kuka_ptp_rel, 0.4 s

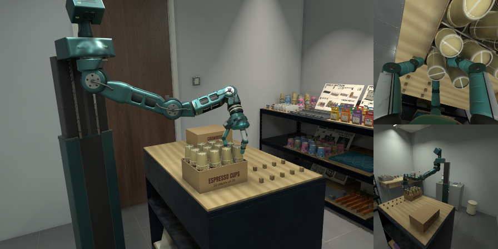R joints -54 60 48 -39 -96 -111, 481 436 166, -1 0 -100, -92 39 1, 57, tips 0 -37 152, 32 18 152, -32 18 152. Torso joints 678. Base. Camera 1177 -470 534, -73 65 -22, 67 74 -5

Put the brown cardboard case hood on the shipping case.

PTP_REL {A1 1.94, A2 -0.56, A3 14.15, A4 -2.47, A5 -9.53, A6 -8.20}
GRIP(109.1)
SET_thumb({thumb_x 0.0, thumb_y -22.6, thumb_z 0.1})
SET_index({index_x 19.2, index_y 10.7, index_z 0.2})
SET_middle({middle_x -19.7, middle_y 11.2, middle_z 0.2})
